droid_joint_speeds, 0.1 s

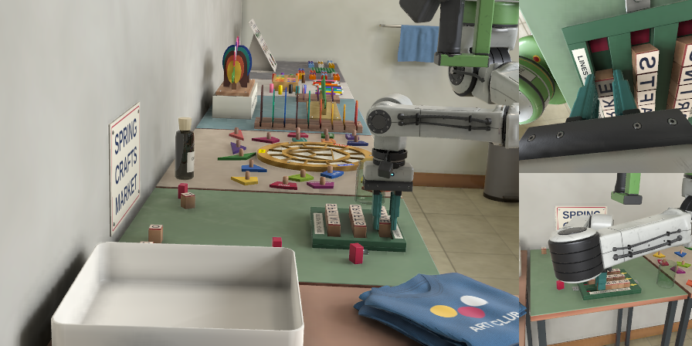R joints -108 83 99 129 -80 -87 69, 545 213 37, 0 0 -100, 100 -2 0, 24. Torso joints 326. Base. Camera 769 1767 508, 2 -97 -24, -100 -3 3

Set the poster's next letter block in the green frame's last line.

[0.00, -0.01, 0.01, -0.01, 0.01, 0.00, 0.00, 0.63, 0.000, 0.000, 0.000, 0.00]
